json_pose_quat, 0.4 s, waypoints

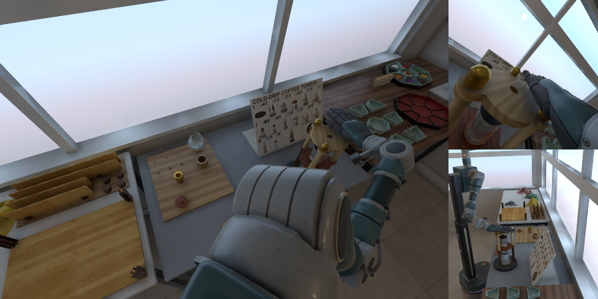R -47 -699 276, 32 -35 -88, 60 -64 48, 28, tips 56 104 74, 26 141 100, 4 153 102, -17 145 97, -40 123 85. Base. Head -61 53. Camera 84 -71 846, 29 -53 -80, -88 -48 0
{"arm": {"position": [-0.047, -0.699, 0.276], "rotation": [0.229, 0.902, 0.355, 0.090], "gripper": 0.028, "thumb": [0.056, 0.104, 0.074], "index": [0.026, 0.141, 0.100], "middle": [0.004, 0.153, 0.102], "ring": [-0.017, 0.145, 0.097], "little": [-0.040, 0.123, 0.085]}, "base": [0.000, 0.000, 0.000], "head": [-1.070, 0.921]}

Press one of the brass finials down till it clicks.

{"arm": {"position": [-0.047, -0.699, 0.266], "thumb": [0.055, 0.104, 0.074], "index": [0.027, 0.144, 0.096], "middle": [0.005, 0.153, 0.102]}, "head": [-1.069, 0.921]}
